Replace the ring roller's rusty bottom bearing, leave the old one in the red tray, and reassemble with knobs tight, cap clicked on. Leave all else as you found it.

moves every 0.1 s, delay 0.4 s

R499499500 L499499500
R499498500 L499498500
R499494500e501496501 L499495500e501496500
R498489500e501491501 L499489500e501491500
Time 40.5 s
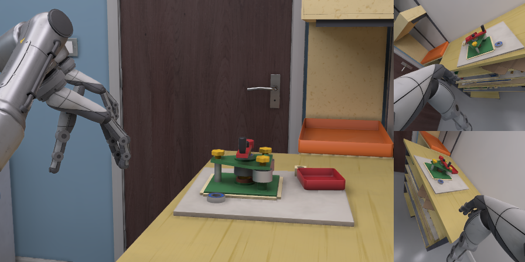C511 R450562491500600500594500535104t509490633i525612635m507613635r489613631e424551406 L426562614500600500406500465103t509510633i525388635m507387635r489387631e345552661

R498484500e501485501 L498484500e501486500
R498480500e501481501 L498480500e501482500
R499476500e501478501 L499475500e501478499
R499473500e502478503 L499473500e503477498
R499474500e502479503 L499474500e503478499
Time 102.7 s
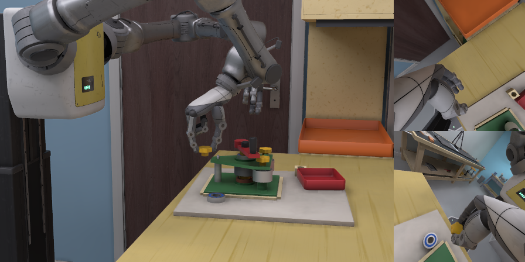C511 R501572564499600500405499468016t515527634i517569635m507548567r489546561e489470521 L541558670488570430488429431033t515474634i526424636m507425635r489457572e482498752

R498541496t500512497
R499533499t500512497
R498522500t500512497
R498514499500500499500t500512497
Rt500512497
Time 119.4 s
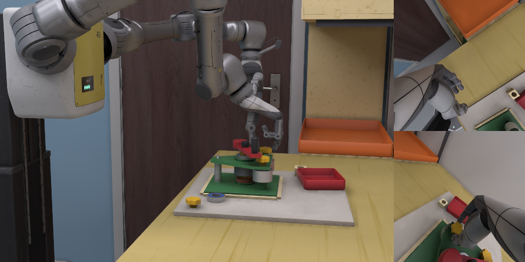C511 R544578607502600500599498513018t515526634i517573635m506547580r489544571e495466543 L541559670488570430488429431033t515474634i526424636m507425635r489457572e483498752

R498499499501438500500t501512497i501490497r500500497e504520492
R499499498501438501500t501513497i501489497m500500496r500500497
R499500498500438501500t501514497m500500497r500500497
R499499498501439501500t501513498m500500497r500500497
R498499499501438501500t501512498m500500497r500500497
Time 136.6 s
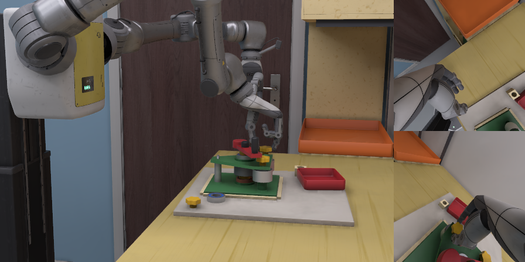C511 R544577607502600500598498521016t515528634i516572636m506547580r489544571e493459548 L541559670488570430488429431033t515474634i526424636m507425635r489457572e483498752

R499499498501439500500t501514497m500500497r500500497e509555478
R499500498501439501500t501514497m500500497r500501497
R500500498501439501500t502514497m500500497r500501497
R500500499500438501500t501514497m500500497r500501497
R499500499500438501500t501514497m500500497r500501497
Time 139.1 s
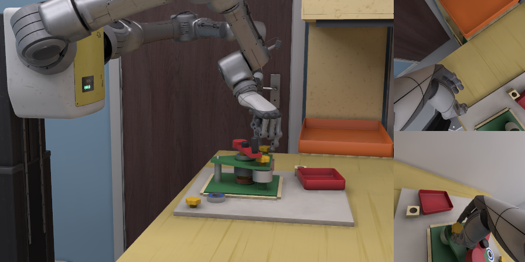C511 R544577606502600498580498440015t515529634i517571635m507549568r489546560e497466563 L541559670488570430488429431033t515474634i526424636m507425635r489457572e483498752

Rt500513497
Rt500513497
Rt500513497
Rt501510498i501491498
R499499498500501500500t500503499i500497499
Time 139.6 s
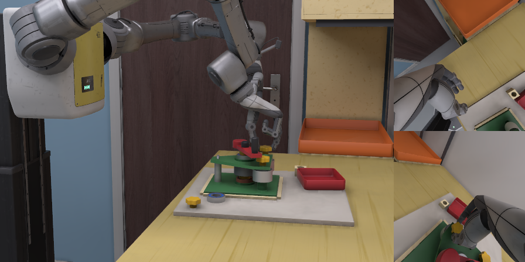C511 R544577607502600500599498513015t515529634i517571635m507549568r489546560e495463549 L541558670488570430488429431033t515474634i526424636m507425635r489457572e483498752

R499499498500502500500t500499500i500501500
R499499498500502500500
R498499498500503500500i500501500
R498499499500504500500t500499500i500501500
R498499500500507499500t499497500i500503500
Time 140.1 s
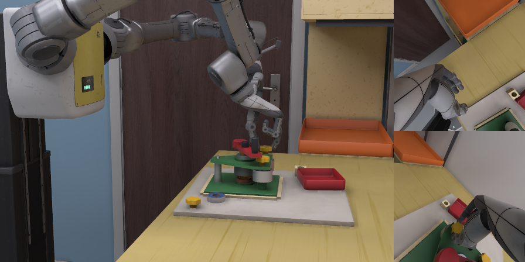C511 R544577607502600500599498512017t515527634i517572635m507549568r489546560e495463549 L541559670488570430488429431033t515474634i526424636m507425635r489457572e483498752

R498498500500520499500t499494500i500507500m500499503r500499503e503502518
R498498500500535500500t499493500i500509500m500498507r500498506
R498498501500547500500i500506500m500498508r500497507
R499499501500554500500m500499508r500499506
R499500500500557500500m500500505r500500505
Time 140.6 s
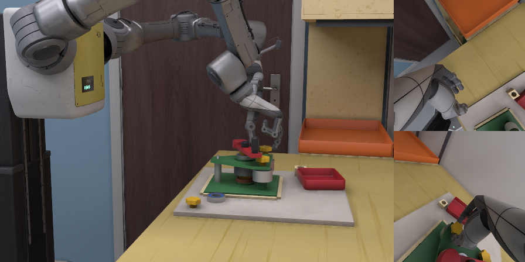C511 R544577606503600500600497502021t514525634i517575636m507549568r489546560e495463550 L541558670488570430488429431033t515474634i526424636m507425635r489457572e483498752

R499500499500557500500r500500503e508528533
R499500499500557500500m500500502
R499499499500557500500m500500501r500500501
R498499499500557500500
R498500499500557500500
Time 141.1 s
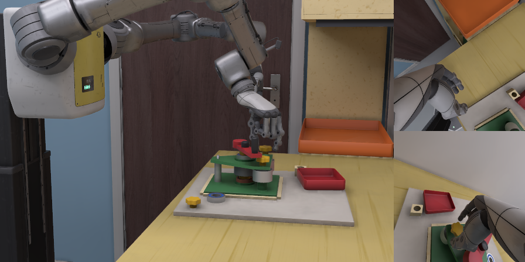C511 R544577606502600499557498418029t513519634i517582636m507547579r489544570e498472569 L541559670488570430488429431033t515474634i526424636m507425635r489457572e483498752

R499500499500557500500
R499500499501556500500
R498500498501556500500
R498500498501556500500
R498500498501551500500
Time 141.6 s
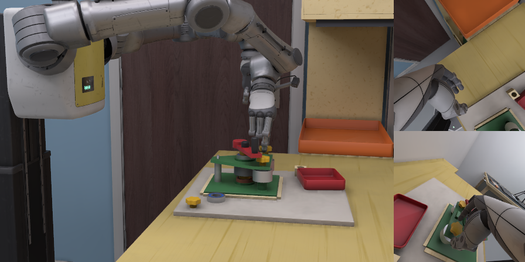C511 R544577606500600497459498409029t513519634i517582636m507547580r489544571e502490576 L541559670489570430488429430033t515474634i526424636m507425635r489457572e483498752

R498500498501543500500
R498500498501526500500
hold
hold
hold
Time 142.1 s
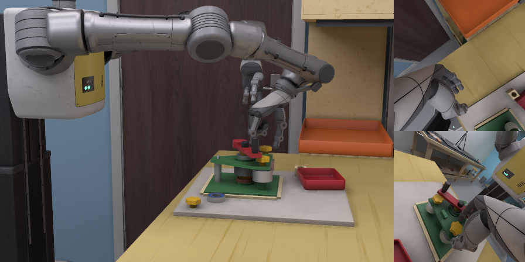C511 R544577606498600499402498478029t513519634i517582636m507547580r489544571e504505568 L541559670488570430488429431033t515474634i526424636m507425635r489457572e483498752

R498499499500500500500
R498499498t500502500i499498500
R497500498500504500500t501505500i500495500
R496500497500507500500t501505500i500495500
R496500498500506500500t501505500i500494500
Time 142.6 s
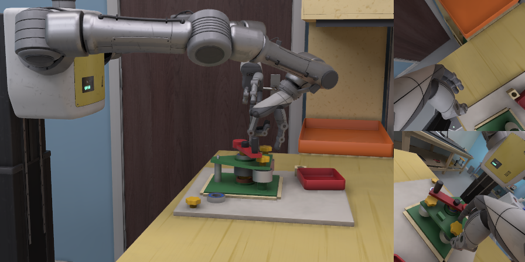C511 R544577606498600499401498487029t513519634i517582636m507547580r489544571e504506566 L541559670488570430488429431033t515474634i526424636m507425635r489457572e482498752

R497499499500504500500t501504500i500494500
R498499499t501504500i500494500
Rt501504500i500494500
Rt500499500i500494500
Rt500499500i500496500
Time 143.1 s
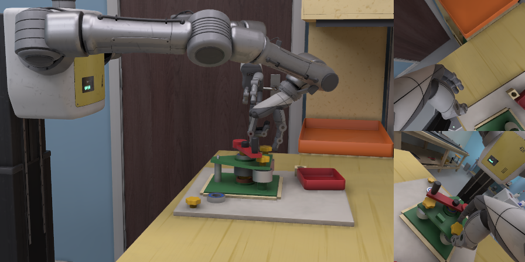C511 R543577606498600499400498495020t514525634i516575636m507547580r489544571e504506564 L541558670488570430488429431033t515474634i526424636m507425635r489457572e483498752

Rt500506499i500495499r500500499
R498499499500497499500t501511498i501491497m500500497r500500497
R499500499500482500500t501514497i502488496
R499499499500465500500t501512497m500500496r500500497
R498499499500453500500t501512497m500500497r500500497e497484529
R498499499500447500500t500511498m500500497r500500497
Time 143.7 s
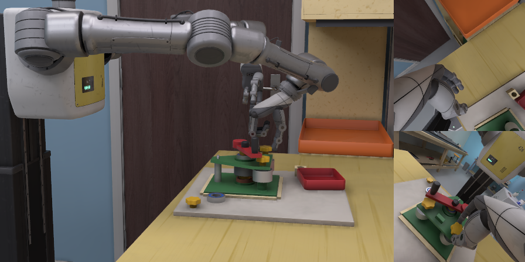C511 R543577606498600499400498495016t515526634i516570636m507547580r489544571e504506564 L541558670488570430488429431033t515474634i526424636m507425635r489457572e483498752

R498498498500448500500t500511498m500500497r500500497
R498497499499453500500t500511498m500500497r500501497
R499497499499458500500t501512498m500500497r500501497
R499497499500461500500t501512497m500500497r500501497
R498496499500464500500t501512497m500500497
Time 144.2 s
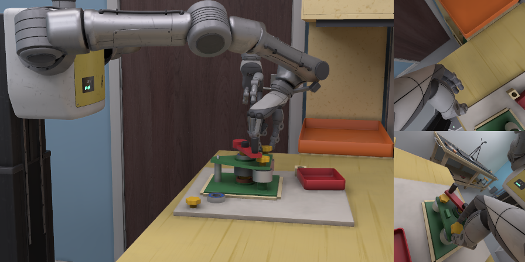C511 R544577606499600499428498431015t515527634i517570635m507547574r489544566e503496574 L541559670488570430488429431033t515474634i526424636m507425635r489457572e483498752

R498496499500465499500t501512497m500501497r500501498
R499498499500466500500t501512497
R499499500500469500500t501512497m500501499r500502499
R499499500500480500500t501512497m500501499
Rt501512498i501489497
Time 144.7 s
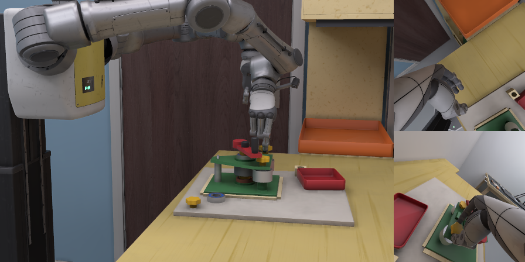C511 R544577605500600498492498400015t515527634i517569635m507547570r489545561e501482573 L541558670488570430488429431033t515474634i526424636m507425635r489457572e483498752

Rt501512498
Rt501512498
R498498499t501512497
R498495499t501512497
R498490499t501512497
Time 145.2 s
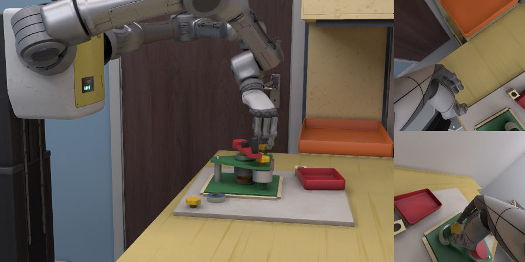C511 R544576605501600498529498404016t515527634i517569635m507549567r489547560e500477571 L541558670488570430488429431033t515474634i526424636m507425635r489457572e483498752

R499482499t501512497e497489501
R499474499t501512497
R498467498t501512497
R497465496500502500500t501512497
R494473488500508500500t501512497
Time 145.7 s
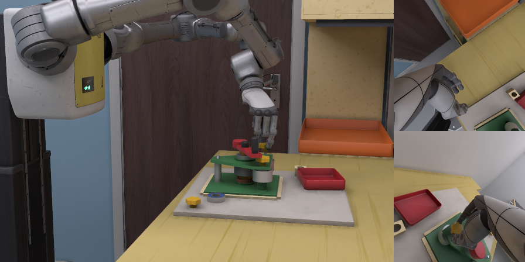C511 R544575606501600498528498404016t515527634i516569635m507549567r489547560e499476571 L541559670488570430488429431033t515474634i526424636m507425635r489457572e483498752

R490484480500514500500t500512498
R486494470500521500500t500512498
R482499461500528500500t500512498
R478502451500535500500t500512497
R475502444500540501500t500512497e499505459
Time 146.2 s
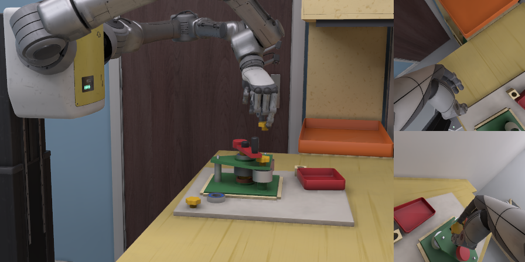C511 R543560604501600498524498403016t515527634i516569635m507549567r489547560e496466568 L541558670488570430488429431033t515474634i526424636m507425635r489457572e483498752

R474502441500542501500t500512497e496505454
R473503440500543501500t500512497e493506449
R473506442500542501500t500512497
R474511444500541501500t500512497
R477519451500536501500t500512497
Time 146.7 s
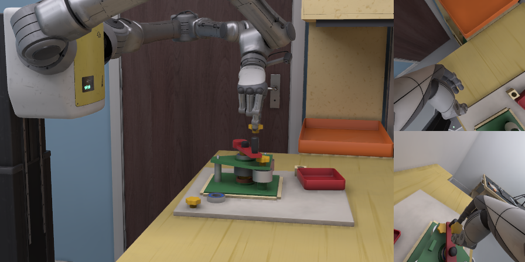C511 R533559579500600498464498407016t515527634i516569635m507549567r489547560e495465546 L541559670488570430488429431033t515474634i526424636m507425635r489457572e483498752

R481528459500529501500t500512497
R487538473500519500500t500512497
R493544485500510500500t500512497e505537485
R497547494500504500500t500512497e509542493
R498546498t500512497e510538500
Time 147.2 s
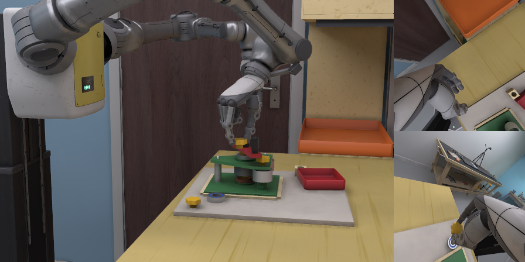C511 R521566552499600499412498452016t515527634i516569635m507549567r489547560e490471520 L541558670488570430488429431033t515474634i526424636m507425635r489457572e482498752

R498538499t500512497e509529505
R498529500t500512497
R499519499t500512497
R499512499t500512498
R499506499t500512498
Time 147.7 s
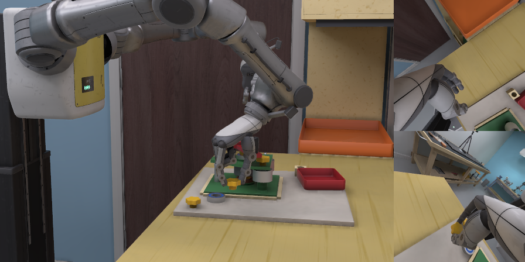C511 R519589546498600499407498464016t515527634i516569635m507549567r489547560e493488517 L541559670488570430488429431033t515474634i526424636m507425635r489457572e482498752

Rt500512497
Rt500512497
Rt500512497
Rt500509498i501492498
Rt500503499i500497499
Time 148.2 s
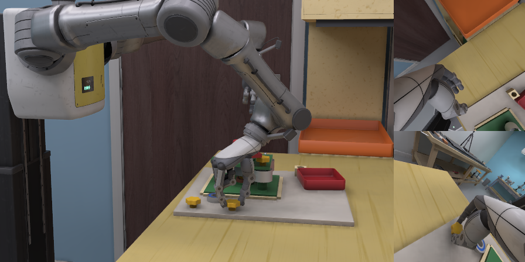C511 R519597546498600499407498464016t515527634i516569635m507549567r489547560e494493517 L541558670488570430488429431033t515474634i526424636m507425635r489457572e482498752

R498499499500499500500t500499500i500501500
hold
R499498500500501500500t500499500i500501500
R499494500
R499488499t499497500i500503500
R499477499t499494500i500508500m500499504r500498503
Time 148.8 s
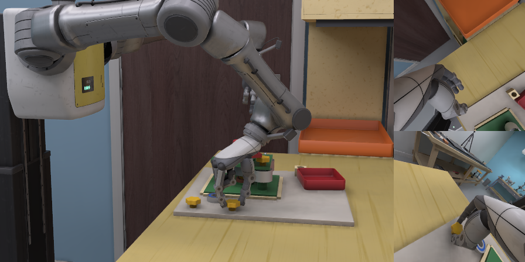C511 R519597546498600499407498463018t514526634i516571635m507549567r489547560e494493517 L541559670488570430488429431033t515474634i526424636m507425635r489457572e482498752

R498467500t499493500i500510500m500498507r500497507
R498457500t499496500m500498508r500497507
R499451500t500499500m500499507r500499506e492470499
R502448504m500500505r500500504
R504450511500501500500m500501504r500500503
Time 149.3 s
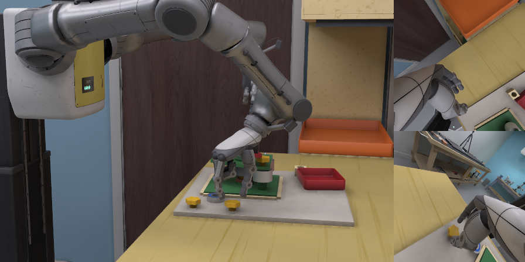C511 R519588546498600499407498464027t514520634i516579636m507547571r489545563e492487516 L541559670488570430488429431033t515474634i526424636m507425635r489457572e482498752

R510458522500503500500
R516468532500504501500
R521482543500505501500r500500501
R524493549500506500500e522511542
R522500546500506500500e521514542
